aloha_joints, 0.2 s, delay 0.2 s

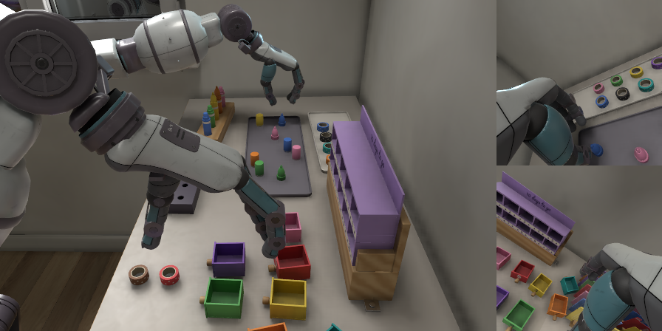R joints 36 23 -25 110 18 -93 30, 684 -154 229, 0 0 -100, 100 0 0, 119, tips 21 -14 152, 30 130 154, 6 130 155. L joints 38 27 4 66 20 -62 1, 806 559 93, 4 1 -100, -97 -25 -4, 34, tips 21 -31 153, 34 -85 154, 9 -85 155. Torso joints 568. Base. Camera 752 -498 554, -4 83 -55, 100 2 -4
[0.668, 0.470, 0.065, 1.159, 0.356, -1.083, 0.012, 0.29, 0.021, -0.031, 0.153, 0.034, -0.085, 0.154, 0.009, -0.085, 0.155, 0.631, 0.410, -0.437, 1.926, 0.306, -1.618, 0.527, 1.00, 0.021, -0.014, 0.152, 0.030, 0.130, 0.154, 0.006, 0.130, 0.155, 0.568, 0.000, 0.000, 0.000]

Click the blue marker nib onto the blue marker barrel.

[0.659, 0.462, 0.064, 1.137, 0.353, -1.049, 0.008, 0.22, 0.021, -0.036, 0.153, 0.034, -0.081, 0.154, 0.009, -0.080, 0.155, 0.631, 0.409, -0.437, 1.925, 0.306, -1.618, 0.527, 1.00, 0.021, -0.014, 0.152, 0.030, 0.130, 0.154, 0.006, 0.130, 0.155, 0.568, 0.000, 0.000, 0.000]
